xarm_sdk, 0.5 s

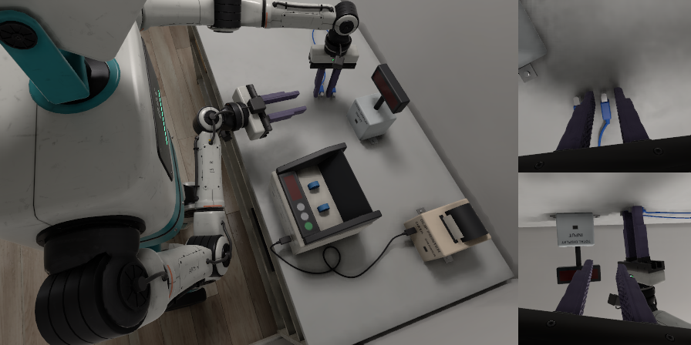R 468 162 133, 96 19 -22, -15 97 19, 36. L 607 263 18, 1 -9 -100, -97 22 -3, 30. Base. Camera 200 -292 797, 16 38 -91, 97 -25 6
right.set_servo_cartesian([468.2, 162.1, 133.3, 139.8, 73.0, 149.9])
right.set_gripper_position(237)
left.set_servo_cartesian([607.0, 262.9, 18.2, -178.5, -4.8, -103.1])
left.set_gripper_position(197)
base.move(0.0, 0.0, 0.0)

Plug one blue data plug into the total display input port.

right.set_servo_cartesian([468.2, 162.0, 133.2, 139.8, 73.0, 150.0])
left.set_servo_cartesian([607.0, 262.7, 18.3, -178.5, -4.8, -103.1])
left.set_gripper_position(0)
